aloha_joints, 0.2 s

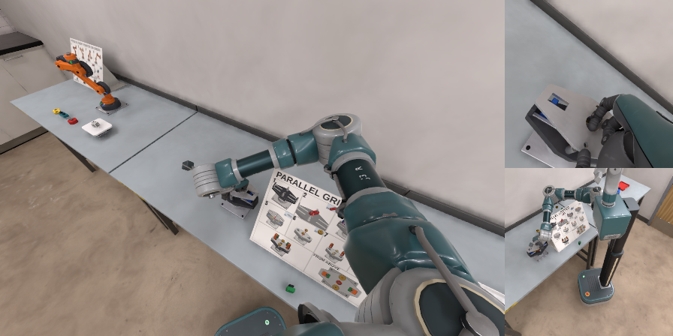R joints 79 31 -106 106 -132 98 -43, 507 -101 931, 0 3 -100, 58 -82 -2, 15, tips 19 26 107, 20 67 108, 7 45 63, -10 43 56, -22 42 51. Torso joints 796. Base. Camera 127 -31 1514, 60 -23 -76, -36 -93 0
[1.372, 0.534, -1.845, 1.849, -2.303, 1.707, -0.756, 0.16, 0.019, 0.026, 0.107, 0.020, 0.067, 0.108, 0.007, 0.045, 0.063, -0.010, 0.043, 0.056, -0.022, 0.042, 0.051, 0.796, 0.000, 0.000, 0.000]

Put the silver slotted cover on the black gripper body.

[1.363, 0.530, -1.851, 1.840, -2.314, 1.699, -0.752, 0.00, 0.022, 0.044, 0.100, 0.021, 0.050, 0.098, 0.007, 0.045, 0.062, -0.010, 0.044, 0.056, -0.022, 0.042, 0.051, 0.796, 0.000, 0.000, 0.000]
